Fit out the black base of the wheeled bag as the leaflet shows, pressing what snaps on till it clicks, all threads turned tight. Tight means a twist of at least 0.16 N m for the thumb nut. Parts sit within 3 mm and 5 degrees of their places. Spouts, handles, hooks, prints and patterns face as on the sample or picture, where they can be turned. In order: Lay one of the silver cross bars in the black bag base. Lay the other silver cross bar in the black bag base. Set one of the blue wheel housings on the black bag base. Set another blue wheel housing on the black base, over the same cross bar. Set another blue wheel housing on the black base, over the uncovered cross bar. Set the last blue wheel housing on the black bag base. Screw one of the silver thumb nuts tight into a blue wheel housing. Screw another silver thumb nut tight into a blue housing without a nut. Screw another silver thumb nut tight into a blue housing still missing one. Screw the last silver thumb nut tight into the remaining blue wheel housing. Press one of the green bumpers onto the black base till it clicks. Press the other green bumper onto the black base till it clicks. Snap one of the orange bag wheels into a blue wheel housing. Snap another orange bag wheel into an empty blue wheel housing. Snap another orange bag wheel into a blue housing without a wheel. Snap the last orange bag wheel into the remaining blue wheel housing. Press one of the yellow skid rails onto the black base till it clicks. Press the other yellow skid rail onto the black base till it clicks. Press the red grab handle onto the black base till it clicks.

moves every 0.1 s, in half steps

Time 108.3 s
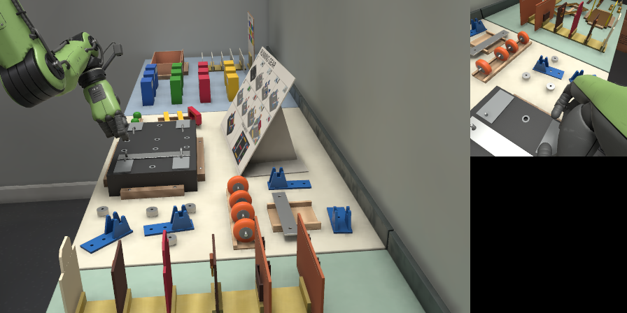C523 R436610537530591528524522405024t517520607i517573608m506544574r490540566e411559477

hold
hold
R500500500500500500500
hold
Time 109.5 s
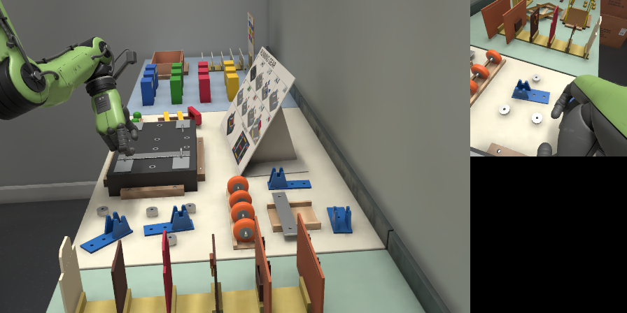C523 R447610511536591521500522402024t517520607i517573608m506544574r490540566e408559458

B500500425
B500500426
B500500431
R500500500 B500500438
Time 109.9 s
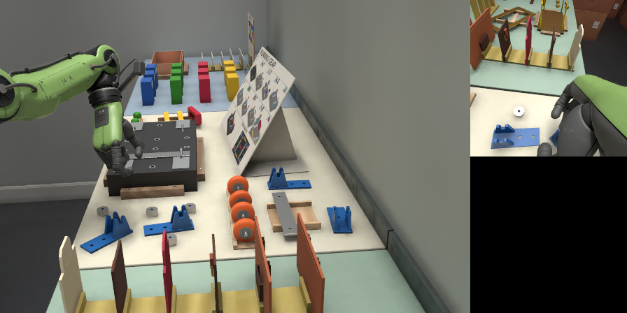C523 R451610485539591512479522405024t517520607i517573608m506544574r490540566e402559442

B501500447
B501500459
B500500472
B500500486
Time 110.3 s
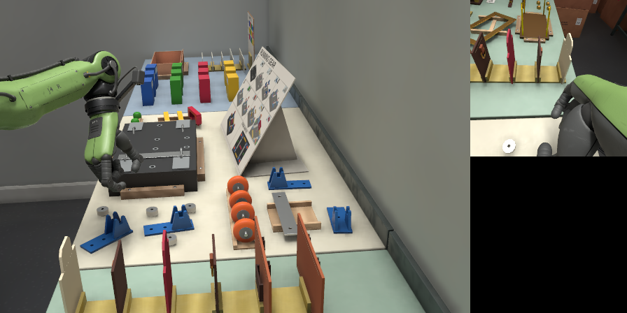C523 R451610470541591507467522408024t517520607i517573608m506544574r490540566e397559433

R499498502 B503500497
B512500504
B524500509
R505502504 B537501512
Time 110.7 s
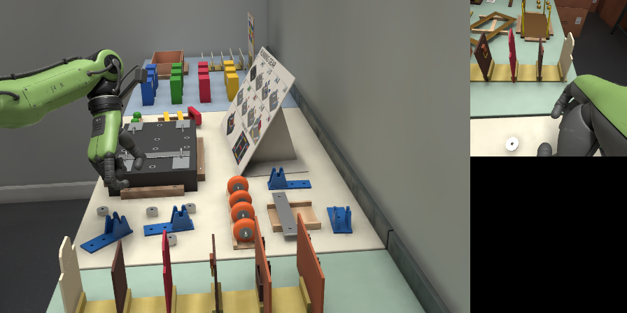C523 R453610474541591508468523408024t517520607i517573608m506544574r490540566e400559437

B546501514
B555501515
B560501516
B564501519
